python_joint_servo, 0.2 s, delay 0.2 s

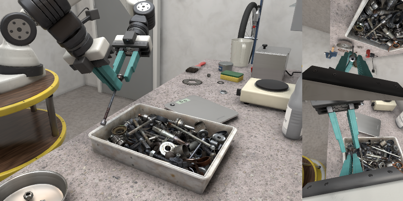R joints -17 30 -8 106 48 39 52, 612 74 170, 15 58 -80, 96 9 25, 6. L joints 62 49 63 108 10 40 -98, 605 110 186, 21 -81 -54, 97 24 2, 29. Camera 1032 -426 403, -48 78 -40, 85 52 0
right.servo_j([-0.291, 0.532, -0.134, 1.856, 0.841, 0.682, 0.916])
right.gripper.move(0.006)
left.servo_j([1.083, 0.848, 1.092, 1.891, 0.178, 0.693, -1.711])
left.gripper.move(0.029)

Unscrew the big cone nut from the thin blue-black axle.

right.gripper.move(0.000)
left.servo_j([1.163, 1.007, 1.282, 1.889, -0.162, 0.691, -2.315])
